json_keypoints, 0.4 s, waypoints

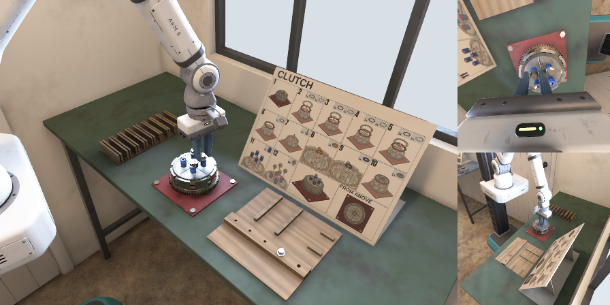R 542 -30 109, 0 0 -100, -100 -5 0, 20. Camera 188 -643 672, 45 64 -62, 82 -57 1
{"arm": {"points": [542.9, -30.8, 229.3, 562.3, -29.4, 109.2, 522.6, -31.4, 109.4]}}

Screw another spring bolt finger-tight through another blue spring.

{"arm": {"points": [543.1, -31.1, 229.9, 550.1, -24.1, 109.9, 534.7, -36.9, 109.9]}}
